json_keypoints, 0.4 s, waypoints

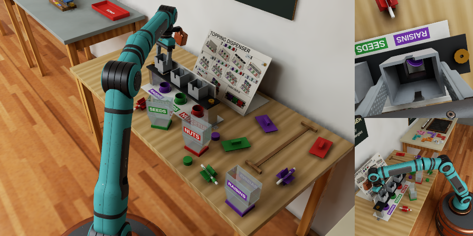R 674 557 195, -18 -1 -98, -7 100 0, 73. Base. Camera -52 -683 1000, 41 65 -64, 82 -56 -4
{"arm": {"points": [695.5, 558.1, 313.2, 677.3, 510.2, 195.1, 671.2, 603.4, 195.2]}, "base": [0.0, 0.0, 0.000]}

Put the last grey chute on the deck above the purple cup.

{"arm": {"points": [695.9, 558.4, 302.5, 677.4, 515.4, 184.4, 671.9, 598.8, 184.5]}}
